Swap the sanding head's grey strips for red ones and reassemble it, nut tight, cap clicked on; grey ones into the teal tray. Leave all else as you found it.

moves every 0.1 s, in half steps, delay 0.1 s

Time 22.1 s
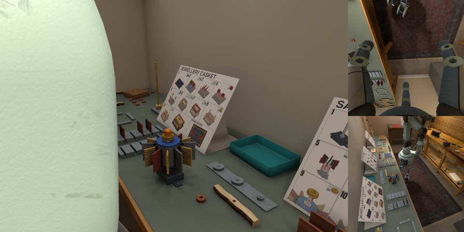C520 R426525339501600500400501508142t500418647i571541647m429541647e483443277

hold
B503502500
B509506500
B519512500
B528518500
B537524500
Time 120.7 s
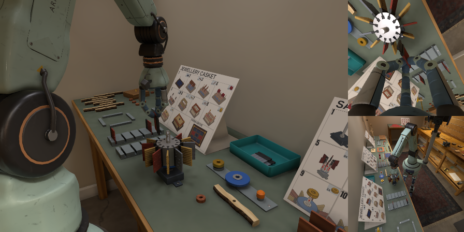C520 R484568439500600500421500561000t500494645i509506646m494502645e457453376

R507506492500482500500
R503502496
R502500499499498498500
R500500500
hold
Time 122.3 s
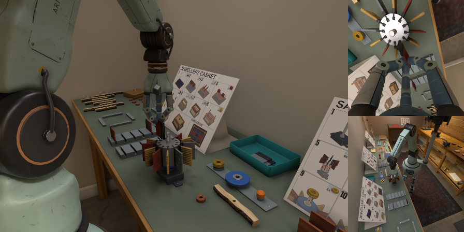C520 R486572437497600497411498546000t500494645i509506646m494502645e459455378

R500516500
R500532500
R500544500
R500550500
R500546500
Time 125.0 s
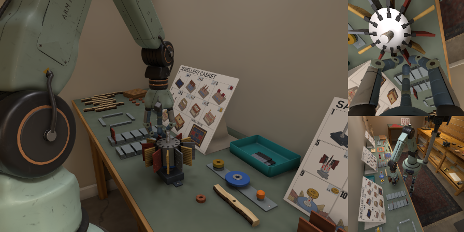C520 R486581437497600498412498547014t500485646i513507646m488507647e461458383

R532428484499540498500
R554446469501570497500
R573474458501596497500
R579504452498604496500
R572528456498596496500
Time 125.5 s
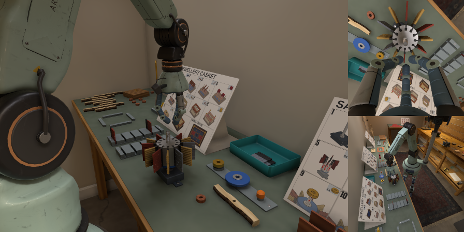C520 R502571428498600499463500593014t500485646i513507646m488507647e463453374

R553546467501570497500
R532552480501544497500
R515546490499522498500
R504534498
R497528499
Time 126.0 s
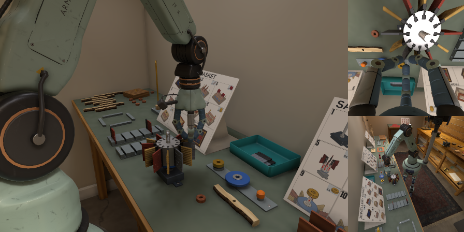C520 R510582423499600500500500600014t500485646i513507646m488507647e470458379

R497522499t500504500i496498500m504497500
R500514500
Rt500504500i496498500m505497500
R500500500t500499500i496497500
Ri495497500m500500499
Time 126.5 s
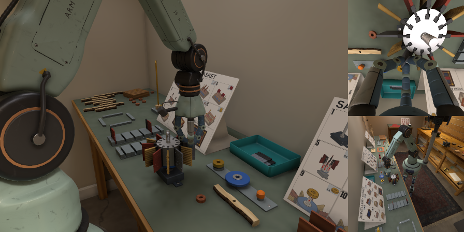C520 R510585423500600500500500600007t500488647i510506647m491505647e471459380

Ri495497500
Rt500501500i498499499m502499499
Rt500509496i490494493m512493494
Rt500516492i481488485m521488487
Rt500521488i475485479m525485480
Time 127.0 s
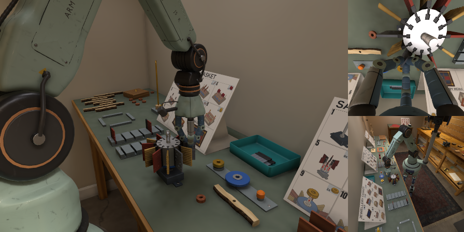C520 R510586423500600500500500600001t500488646i506504646m494503645e471459380

hold
hold
R500486500
R500470500
R500448500
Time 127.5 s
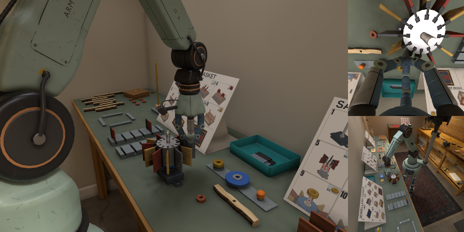C520 R510582423500600500500500600000t500489646i505504646m495503645e470457378

R500434500
R500428500
R505430502
R527446505505496502500
R554466509511490504500
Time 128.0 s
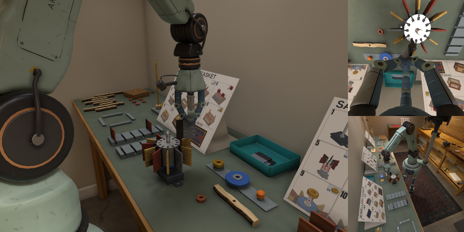C520 R512565423500600502498498600000t500489646i505504646m495503645e465452371

R587494518517484507500
R614514524522480509500
R629530526524476508500
R631540527528476506500
R626546530529478506500
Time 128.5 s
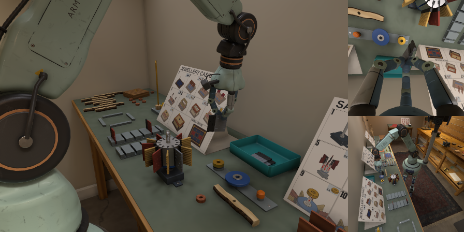C520 R541568430489597520480478596000t500489646i505504646m495503645e486463376

R624554530529478504500
R617564534528478502500
R606572539528482502500
R582580540522486500500
R553584541517490498500
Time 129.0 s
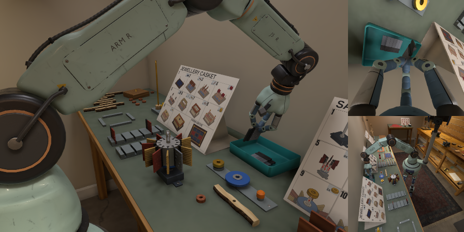C520 R571585440480590539465456582000t500489646i505504646m495503645e513493380

R520574537511496499500
R498562532
R489544523
R490530516501500497500
R495514509
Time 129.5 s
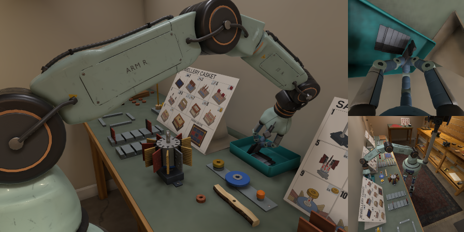C520 R572600448479588543462452579000t500489646i505504646m495503645e517505384

R499506503
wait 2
Rt500515492i481489486m518489487
Rt500505497i493496496m507496496
Rt500499500i501500500m499500500
Rt500497500i503501500m497501500
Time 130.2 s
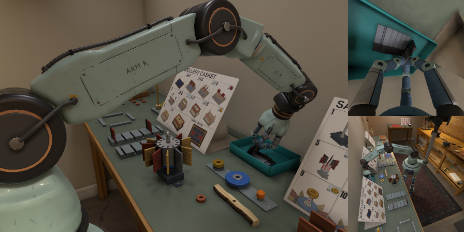C520 R572601448480588543462452579001t500488646i506504646m494504646e517506384

Rt500496500i504502500m496502500
hold
Ri502501500
Rt500501500i504502500m496502500
Rt500501500
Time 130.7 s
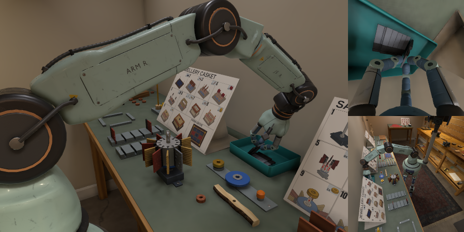C520 R572601448480588543462452579010t500484646i510506646m490506646e517506384

Rm497502501
Rm498501501
Rt500499500
hold
R499496498
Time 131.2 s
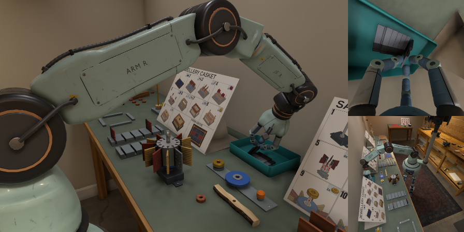C520 R572601448480588543462452579015t500484646i513508646m487508646e517506384

R503482492
R505466484498502501500
R496444478495510504500t500503499i496497498m504497498
R480428477493520508500t500499500i501500500m499500500
R444432490485538514500t500502499i497498498m504498498
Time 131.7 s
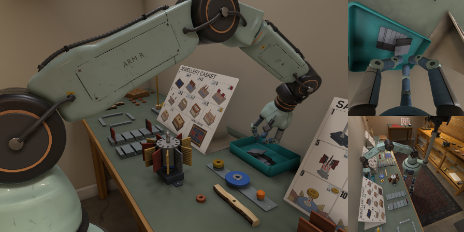C520 R570589444480588542470453583012t500485646i512506645m488506645e514495381

R410446508477556520500t500505498i493497497m507496497
R391462527473566522500t500508497i490494495m510494495
R385476539471570523500t500507497i491495495m509495495
R382488547473572522500t500496502i506504503m494504503
R385494552476572519500t500495503
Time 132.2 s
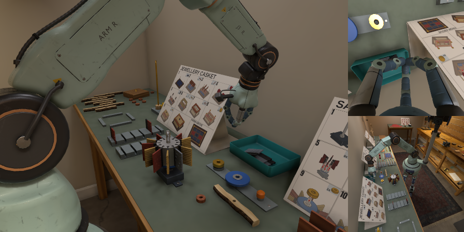C520 R542580451486594531533475591001t500490644i507503643m493503643e493475386

R385498556477572516500
R387502560477572516500i503502502
R391506564479572512500
R395508567480572510500
R396510569482572509500
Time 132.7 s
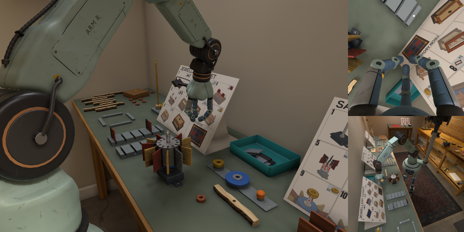C520 R512581467492598519586497551013t500485647i513508647m488507646e477473395

R395514572482572509500
R400518573483570506500
R402520577484570503500
R404522581485570501500
R407524579487568500500
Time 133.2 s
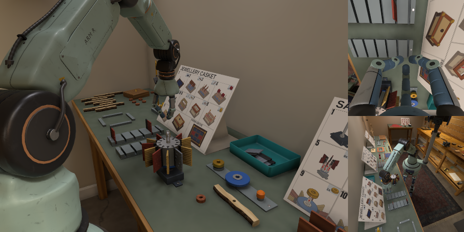C520 R485586488497600506599504486014t500485647i513508647m488507646e464484410

R422524572490560498500
R435524563492550497500
R456522542495534498500
R476518523500520500500
R490510512
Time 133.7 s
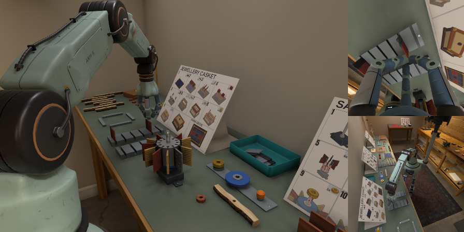C520 R470592502500600500586500449014t500485647i513508647m488507646e457501421

R498502505500502500500
hold
R500502500
hold
hold
R503508501
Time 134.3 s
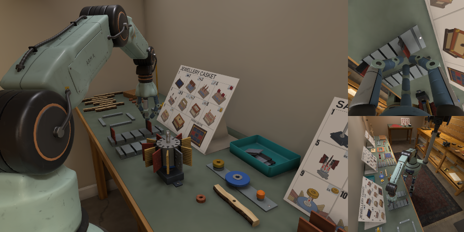C520 R469592502500600500585500448014t500485647i513508647m488507646e457502421

R503518501500498500500
R502524499
R500524500500498500500
R500522500
R500518500
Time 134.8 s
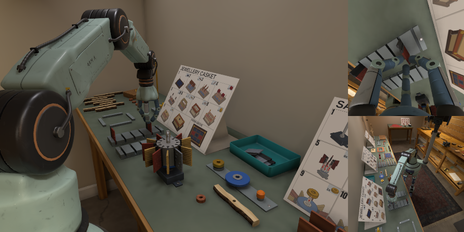C520 R470597502500600499586500449014t500485647i513508647m488507646e457506422

R500510500
hold
hold
Rt500505500i495497500m504498501
hold
Rt500505500i495497500m504498500
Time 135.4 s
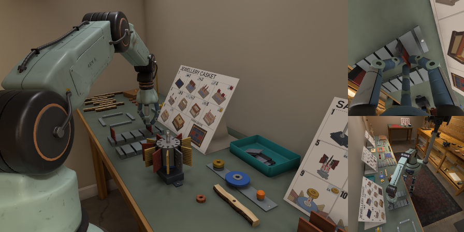C520 R470599502500600500586500449010t500488647i511507647m489506647e457506422

Rt500501499i499499499m506497499
Rt500500499m506497499
Rm506497499
Rt500509496i487493493m510495493
Rt500516492i477488486m518490486
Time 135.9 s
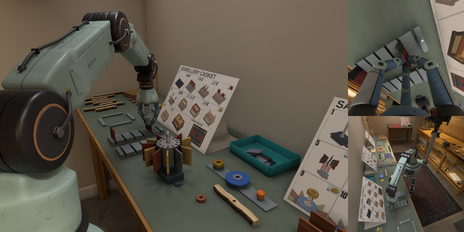C520 R470599502500600500586500449005t500489646i512506647m493503647e457506422

Rt500521488i471484479m524487479
Ri472485479
hold
hold
R500480500
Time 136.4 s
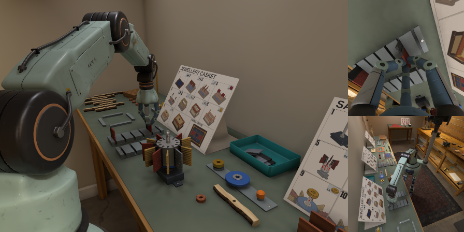C520 R470599502500600500586500449000t500493645i509505646m494502646e457506422

R500456500
R500430500
R504412498500498500500
R519406484500492500500
R538412464500484500500
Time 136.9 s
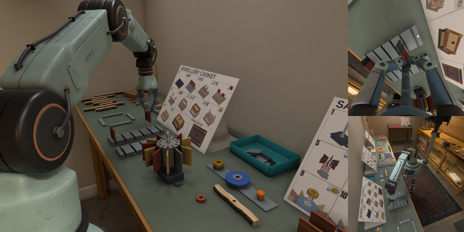C520 R471580501500600500588500452000t500493645i509505646m494502646e457496418

R558430436500474500500
R570444416500464500500
R574460401498460501500
R571474396497458499500
R569482390499456498500
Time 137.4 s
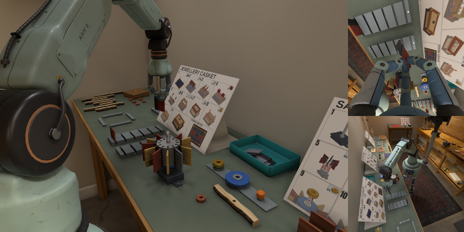C520 R489566478500600501598500483000t500493645i509505646m494502646e463473401

R563488387498456501500
R558492382497456499500
R555498380497456499500
R547502377497456499500
R540508378499458498500
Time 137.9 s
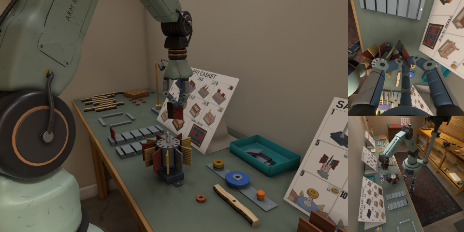C520 R504564446500600500597500524000t500493645i509505646m494502646e465458382

R532512384499460498500
R522516396498464501500
R513518427498476501500
R507516459497488499500
R503510483497494499500
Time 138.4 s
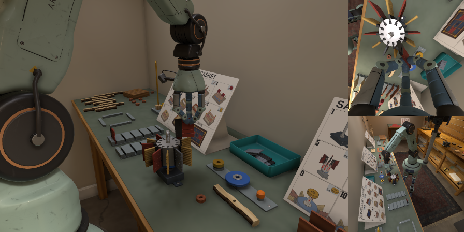C520 R510568422500600501587500549000t500493645i509505646m494502646e464452371

R501506493
hold
hold
hold
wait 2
R502504499504500503500
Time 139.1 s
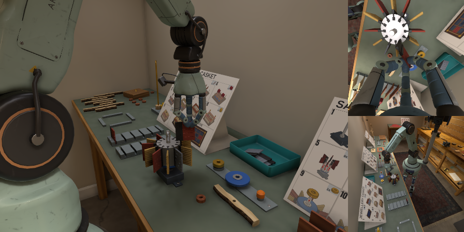C520 R510569421500600500587500550000t500493645i509505646m494502646e465452371

R502506499507500505500
R502506499
R502506499
R500508500
R500508500
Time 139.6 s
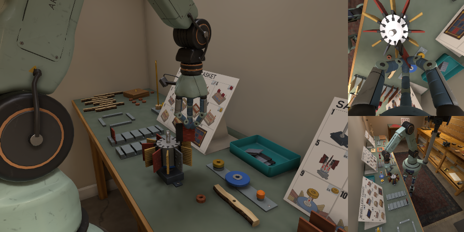C520 R510571421497600503587501550000t500493645i509505646m494502646e466453372

R500506500
hold
hold
hold
R500516500
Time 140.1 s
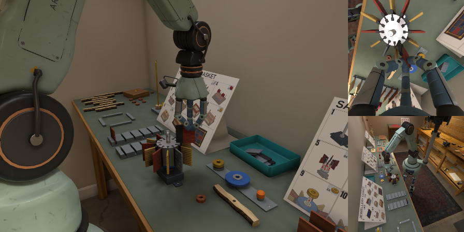C520 R510572421497600503587501550000t500493645i509505646m494502646e466453372

R500532500
R500544500
R500548500
R500546500
R500536500
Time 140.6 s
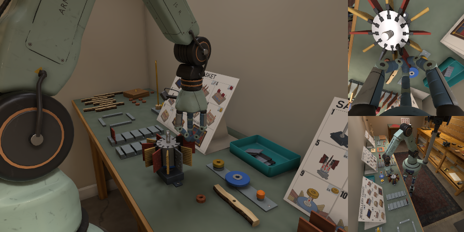C520 R510583421497600503587501550000t500493645i509505646m494502646e471457377

R500520500
hold
R499500498
hold
R500500500t500513492i479487485m518490486
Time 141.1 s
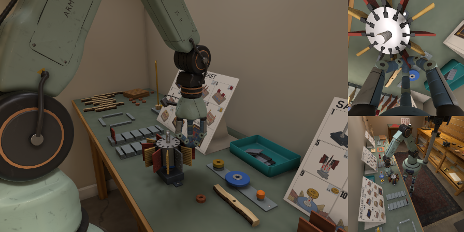C520 R510586421497600503587501550000t500493645i509505646m494502646e472458379

Rt500505498i492495496m507496496
Rt500499500i501500500m499501500
Rt500497500i502502500m497502500
Rt500496499i503502499m497502499
hold
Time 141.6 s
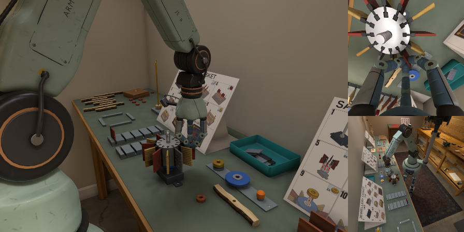C520 R510586421497600503587501550006t500490645i512507647m492504646e472458379

Rt500498500m498501500
Rt500499501m497502501
Rt500498501m497502501
Rt500498501m497502501
Rt500498501
hold
Ri499500500
R500496500t500499500m500501500
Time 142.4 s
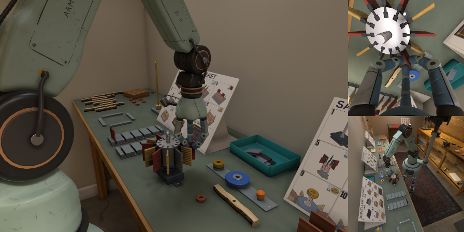C520 R510586421497600503587501550013t500486646i514508646m487507646e472458379

R500478500
R499460494
R485458474499500498500
R470466452496502497500
R463490442495502498500
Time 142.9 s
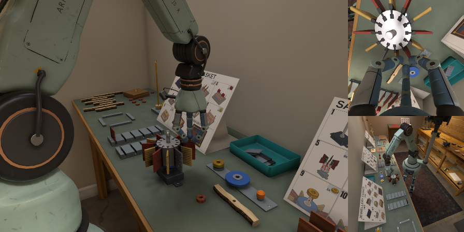C520 R508578417498600503587500550014t500485646i513508646m487508646e465453371

R465516446495500498500
R480530468496500497500
R493530490
R500528500
R500524500
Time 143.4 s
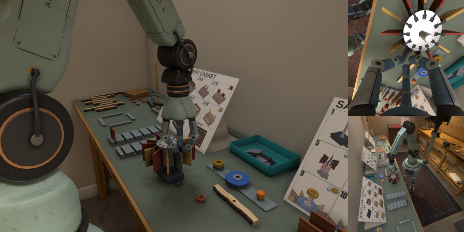C520 R502583408500600500587500549014t500485646i513508646m487508646e465452371

R500514500
hold
hold
Rt500505500i497498500m504498500
hold
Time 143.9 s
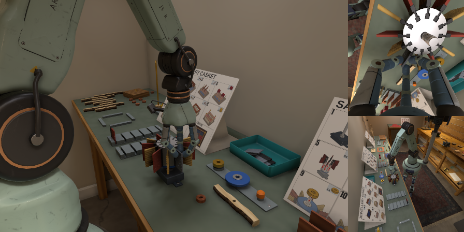C520 R502586408500600500587500549012t500486646i512507646m488507646e466453372

Rt500505500i496498500m504498500
Rt500499500i496497500m504497500
Rt500499500i501500500m504497500
Rm505496500
Rt500507497i494496496m505497496
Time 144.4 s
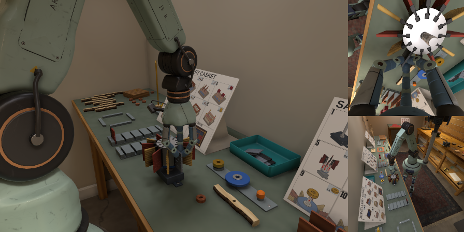C520 R502586408500600500587500549006t500487647i510506647m493505648e466453372

Rt500515492i483490490m514491489
Rt500522488i476486483m521487482
Rt500522487i477486483m522485481
Ri479486484
Rt500520488
hold
Rm521484482
hold
R500498500
R500486500
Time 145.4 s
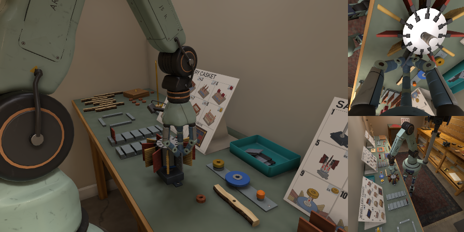C520 R502586408500600500587500549000t500490646i506504645m495504645e466453372

R500472500i480485484
R500452500
R500434500
R500426500
R503426501501502502500
